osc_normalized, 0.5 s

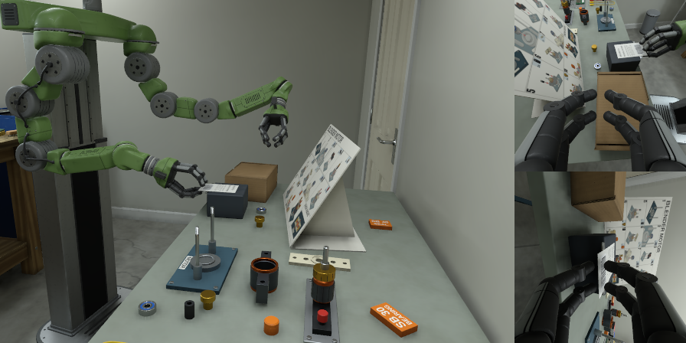R 495 -109 78, 91 22 -34, 33 8 94, 13, tips 18 -16 146, 18 13 147, -18 13 147, -18 -14 147. L 638 170 189, 10 -70 -71, -99 -10 -4, 10, tips 18 13 147, 18 -13 147, -18 -13 147, -18 13 147. Base. Camera 1022 -1122 432, -31 92 -26, 94 33 3

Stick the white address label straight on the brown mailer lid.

[0.050, 0.010, -0.004, 0.000, 0.000, 0.000, 1.00, 0.000, 0.039, 0.001, 0.000, -0.044, 0.001, 0.000, -0.044, 0.001, 0.000, 0.044, 0.001, 0.000, 0.000, 0.000, 0.000, 0.000, 0.000, 0.84, 0.000, 0.000, 0.000, 0.000, 0.000, 0.000, 0.000, 0.000, 0.000, 0.000, 0.000, 0.000, 0.000, 0.000, 0.000]
